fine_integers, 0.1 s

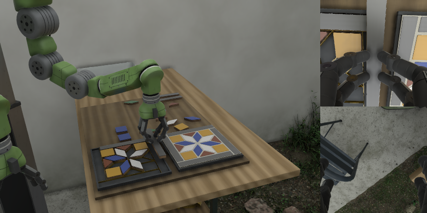R 446 -268 137, 0 0 -100, 0 100 0, 126, tips 18 -74 147, 18 74 147, -18 74 147, -18 -74 147. L 535 241 70, -1 0 -100, 68 74 0, 9, tips 19 12 145, 18 -13 145, -18 -13 145, -18 15 146. Base. Camera 1056 -575 630, -47 78 -41, 87 49 -5
44597,-26777,13689,-3,-31405,7,12610,1843,-7383,14668,1842,7364,14674,-1842,7364,14674,-1842,-7365,14673,53481,24057,7022,-11393,-29205,-14,905,1859,1216,14499,1842,-1289,14523,-1842,-1297,14550,-1842,1471,14573,0,0,0

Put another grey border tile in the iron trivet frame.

44583,-26788,13681,-3,-31400,-5,12610,1843,-7381,14669,1842,7362,14675,-1842,7362,14675,-1842,-7362,14674,55885,21037,6637,-11426,-29293,13,0,1860,485,14161,1842,-54,14025,-1842,53,13957,-1842,35,13948,2,3,2
